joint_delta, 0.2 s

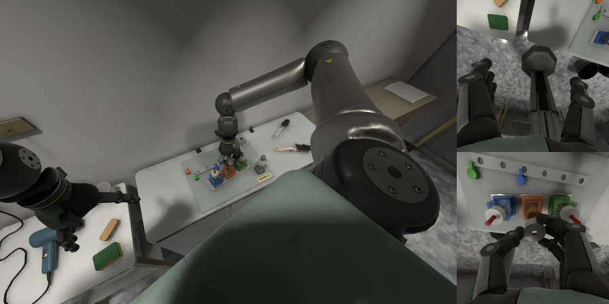R joints 97 56 -122 113 -65 -8 -128, 442 -320 168, 0 -4 -100, 4 -100 4, 31, tips 0 -22 145, 23 15 145, 0 26 147, -23 15 145. L joints 122 33 -107 131 -73 20 -83, 392 124 381, 0 0 -100, 0 -100 0, 126, tips 0 76 145, 23 -74 147, 0 -74 147, -23 -74 147. Torso joints 883. Base. Head -39 53. Camera 113 -47 802, 46 -38 -80, -63 -78 0

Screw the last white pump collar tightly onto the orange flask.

R495496500491505499495485t500508498i500500500m500484495r500500500 B500500500
